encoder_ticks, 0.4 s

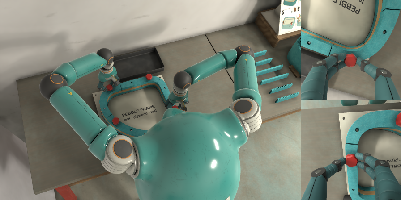R joints 80 50 -71 137 -101 91 -167, 281 -100 101, 1 0 -100, 1 100 0, 22, tips 0 -20 145, 12 19 146, -12 20 146. L joints 105 54 -102 95 -78 65 168, 492 164 101, 1 0 -100, -34 94 0, 22, tips 0 20 145, 12 -18 146, -12 -19 146. Torso joints 474. Base. Camera -313 289 1325, 47 -20 -86, -33 -94 4
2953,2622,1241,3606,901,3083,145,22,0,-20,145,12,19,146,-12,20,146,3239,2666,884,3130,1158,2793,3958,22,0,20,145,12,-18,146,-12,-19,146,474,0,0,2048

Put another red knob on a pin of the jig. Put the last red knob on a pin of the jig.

2933,2609,1258,3604,895,3106,466,7,0,2,136,12,2,141,-12,5,141,3229,2669,895,3129,1152,2797,3638,7,0,0,136,12,-4,140,-12,-1,139,474,0,0,2048
